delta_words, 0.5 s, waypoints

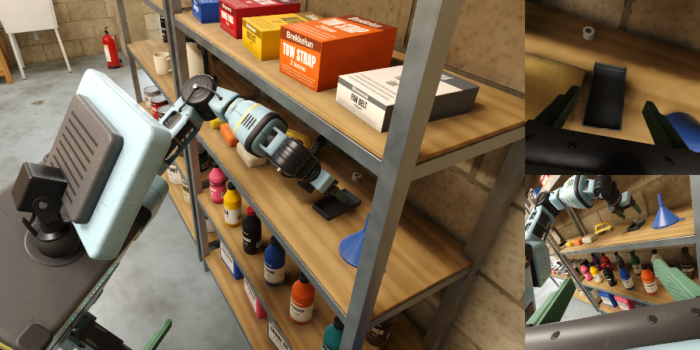R -114 619 361, 37 7 93, 91 17 -37, 110. L 190 619 804, 59 72 36, 52 0 -85, 89. Camera 703, 0 58 81, 100 0 0

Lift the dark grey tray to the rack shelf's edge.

R right 0 L right 4 down 9 away 2 tipnear 1 ccw 2 tipleft 1
